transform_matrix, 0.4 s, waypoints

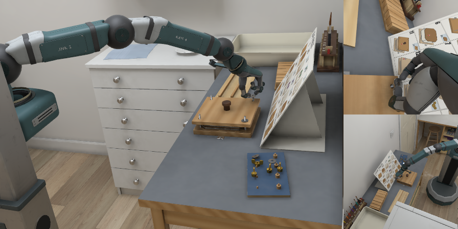R 585 -586 68, -7 -8 -99, 76 -66 0, 9, tips 17 30 107, 18 63 108, 6 45 65. Base. Camera -787 -853 711, 82 36 -44, 34 -93 -12
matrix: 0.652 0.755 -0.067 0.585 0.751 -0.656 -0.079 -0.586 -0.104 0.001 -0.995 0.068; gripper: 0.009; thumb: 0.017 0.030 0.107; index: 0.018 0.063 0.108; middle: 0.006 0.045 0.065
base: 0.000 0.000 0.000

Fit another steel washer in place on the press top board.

matrix: 0.652 0.755 -0.068 0.585 0.751 -0.656 -0.079 -0.585 -0.104 0.001 -0.995 0.058; gripper: 0.000; thumb: 0.017 0.033 0.105; index: 0.019 0.057 0.106
